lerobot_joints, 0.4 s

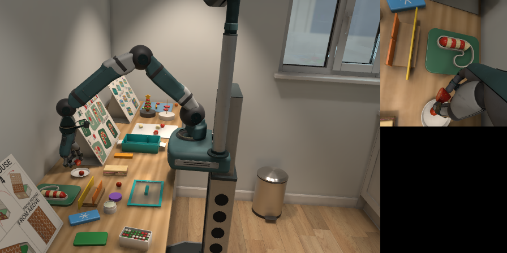R joints -20 37 94 50 -34, 522 164 964, -35 -49 -80, 46 65 -61, 2, tips 17 44 123, 16 78 108, 6 44 74. Torso joints 668. Base. Camera 31 1397 1621, 2 -93 -36, -100 -5 6
{"j1.pos": -20.3, "j2.pos": 36.9, "j3.pos": 93.5, "j4.pos": 49.9, "j5.pos": -34.2, "grip.pos": 2, "thumb_x.pos": 16.6, "thumb_y.pos": 43.5, "thumb_z.pos": 123.1, "index_x.pos": 16.0, "index_y.pos": 77.6, "index_z.pos": 108.0, "middle_x.pos": 6.1, "middle_y.pos": 43.6, "middle_z.pos": 73.9, "t1.pos": 668.0, "forward.pos": 0.0, "left.pos": 0.0, "turn_left.pos": 0.0}

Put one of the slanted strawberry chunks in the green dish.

{"j1.pos": -26.5, "j2.pos": 53.8, "j3.pos": 65.9, "j4.pos": 60.1, "j5.pos": -18.1, "grip.pos": 0, "thumb_x.pos": 17.2, "thumb_y.pos": 50.3, "thumb_z.pos": 120.6, "index_x.pos": 16.5, "index_y.pos": 73.8, "index_z.pos": 107.4, "middle_x.pos": 6.1, "middle_y.pos": 43.6, "middle_z.pos": 73.8, "t1.pos": 668.0, "forward.pos": -0.1, "left.pos": 0.0, "turn_left.pos": 0.0}
